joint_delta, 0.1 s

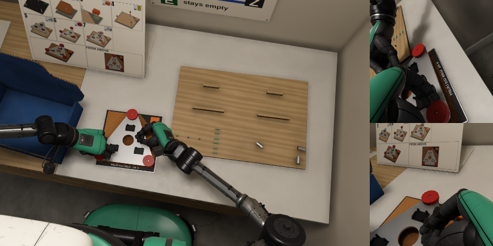R joints 41 58 -80 108 45 -9 70, 406 -55 49, -10 74 -66, 99 15 1, 0, tips 15 41 124, 23 50 125, 6 48 122, -10 41 60, -22 41 55. L joints 89 49 -122 114 97 -27 -35, 338 66 50, 0 0 -100, -4 100 0, 30, tips 16 -22 125, 24 -68 126, 6 -66 125, -10 -43 56, -22 -42 51. Torso joints 365. Base. Camera 124 -239 1146, 30 4 -95, 12 -99 0

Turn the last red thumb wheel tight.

R497496492488501502496500t500504499i500499500m500503503r500500500l500500500 L404479632418639321193485t501485497i499509498m500506498r500500500l500500500 B500500500
